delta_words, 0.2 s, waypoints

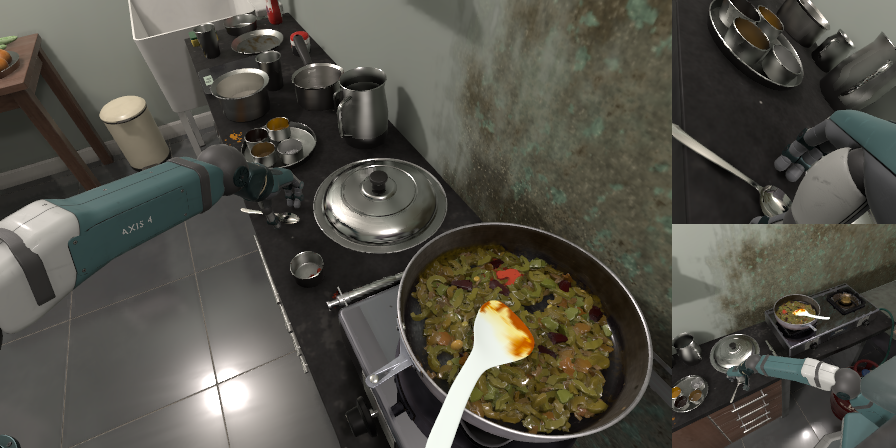R -160 569 548, 4 100 -2, 42 0 91, 48, tips 15 15 124, 21 79 126, 4 78 125. Camera 589, -7 74 66, 100 10 0

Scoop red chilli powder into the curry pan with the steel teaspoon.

R left 16 away 6 tipnear 1 ccw 2 close 1t500499500i500500500m500500500
